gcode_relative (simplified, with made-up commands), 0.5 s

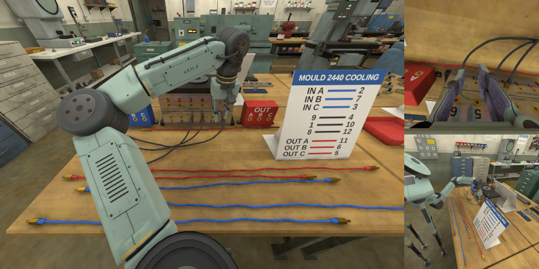R 662 -204 110, 18 -3 -98, 10 100 -1, 26. Base. Head -14 41. Camera 237 -21 405, 73 -19 -66, -25 -97 0

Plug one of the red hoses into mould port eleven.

G91 G1 X23.3 Y74.7 Z-3.8 A-3.9 B1.0 C20.0 S26.3
